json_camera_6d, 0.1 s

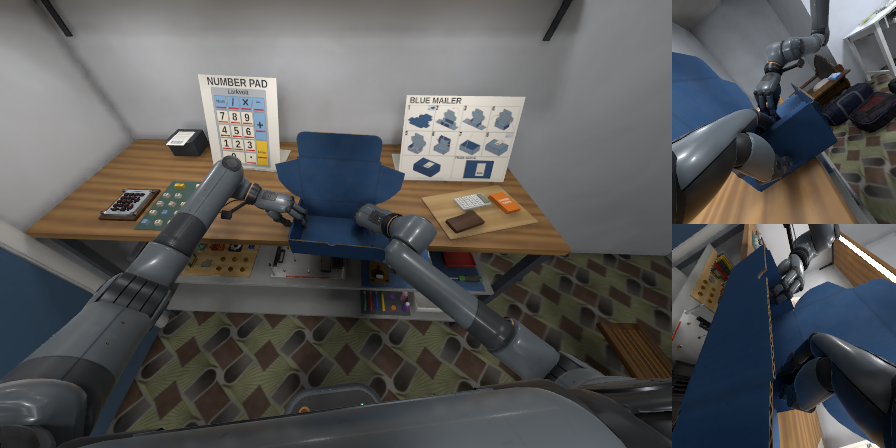R 91 1 700, 5 12 99, -82 -57 12, 0, tips 11 40 121, 24 51 124, 6 53 126, -14 43 56. L -135 4 705, 35 64 69, -93 16 32, 20, tips 17 -44 121, 27 -84 124, 6 -77 124, -14 -42 53. Base. Head -6 49. Camera 1433, 0 -65 -76
{"right": {"position": [0.091, 0.001, 0.700], "rotation": [-0.574, 0.816, -0.070, -0.817, -0.565, 0.116], "gripper": 0.000, "thumb": [0.011, 0.040, 0.121], "index": [0.024, 0.051, 0.124], "middle": [0.006, 0.053, 0.126], "ring": [-0.014, 0.043, 0.056]}, "left": {"position": [-0.135, 0.004, 0.705], "rotation": [-0.091, 0.754, -0.650, -0.932, 0.165, 0.322], "gripper": 0.020, "thumb": [0.017, -0.044, 0.121], "index": [0.027, -0.084, 0.124], "middle": [0.006, -0.077, 0.124], "ring": [-0.014, -0.042, 0.053]}, "base": [0.000, 0.000, 0.000], "head": [-0.100, 0.862]}

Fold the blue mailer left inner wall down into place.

{"right": {"position": [0.093, 0.010, 0.711], "rotation": [-0.574, 0.815, -0.087, -0.817, -0.561, 0.130], "gripper": 0.000, "thumb": [0.019, 0.064, 0.110], "index": [0.023, 0.035, 0.117], "middle": [0.006, 0.035, 0.116], "ring": [-0.014, 0.043, 0.056]}, "left": {"position": [-0.135, -0.005, 0.693], "rotation": [-0.091, 0.760, -0.644, -0.937, 0.154, 0.314], "gripper": 0.021, "thumb": [0.017, -0.043, 0.121], "index": [0.027, -0.084, 0.124], "middle": [0.006, -0.076, 0.124], "ring": [-0.013, -0.042, 0.054]}, "base": [0.000, 0.000, 0.000], "head": [-0.102, 0.862]}
